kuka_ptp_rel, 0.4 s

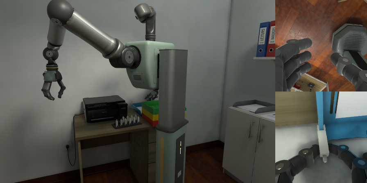R joints 65 62 -115 37 -16 17 30, 562 -766 88, 48 -21 -85, 48 88 6, 6, tips 0 -9 141, 23 78 145, 0 15 146, -23 78 145. L joints -2 121 -4 122 -68 23 -145, 374 470 370, 0 0 -100, 0 -100 0, 31, tips 0 25 145, 23 -23 146, 0 -24 147, -23 -23 146. Torso joints 818. Base. Camera -594 919 582, 62 -76 -19, -77 -63 -1

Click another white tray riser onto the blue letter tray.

R: PTP_REL {A1 -0.91, A2 -0.85, A3 0.19, A4 -1.45, A5 0.47, A6 0.62, A7 0.35}
R: GRIP(0.0)
L: PTP_REL {A1 -0.13, A2 0.09, A3 0.21, A4 0.07, A5 0.00, A6 0.05, A7 0.17}
L: GRIP(30.4)
